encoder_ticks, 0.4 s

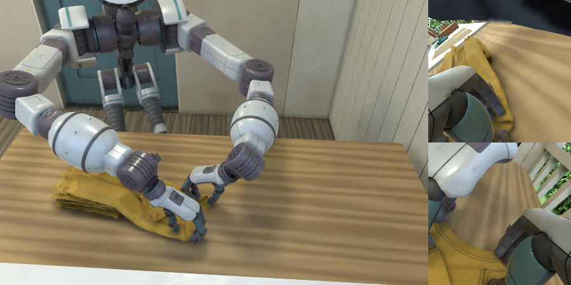R joints 133 26 -109 72 107 -40 -9, 937 -12 23, 0 1 -100, 64 77 1, 39, tips 21 28 153, 30 88 154, 6 87 154. L joints 119 25 -82 59 123 -94 -95, 835 80 21, -4 -6 -100, 63 77 -7, 28, tips 23 -37 151, 30 -83 153, 6 -87 153. Torso joints 270. Base. Camera 1644 -183 944, -73 27 -63, 34 94 0
3565,2344,809,2871,3260,1596,1945,39,21,28,153,30,88,154,6,87,154,3397,2333,1113,2717,3442,981,969,28,23,-37,151,30,-83,153,6,-87,153,270,0,0,2048

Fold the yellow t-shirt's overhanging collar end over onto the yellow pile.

3565,2352,809,2882,3257,1598,1946,21,22,43,150,30,78,153,6,81,153,3395,2333,1115,2722,3441,984,973,12,22,-47,150,30,-75,152,6,-82,152,270,0,0,2048
